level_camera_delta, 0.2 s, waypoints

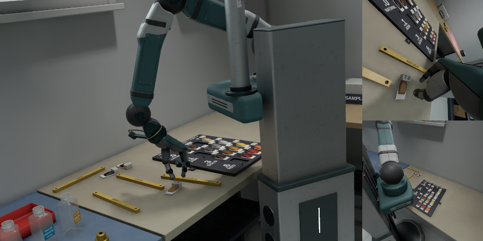R -68 523 1271, 4 97 -25, 84 10 53, 12, tips 15 27 124, 15 66 126, 6 43 74. Base. Camera 582, -3 26 96, 99 11 0

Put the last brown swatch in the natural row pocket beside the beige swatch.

R500500499500500500499t499500500i500500500m500500500 B527500500
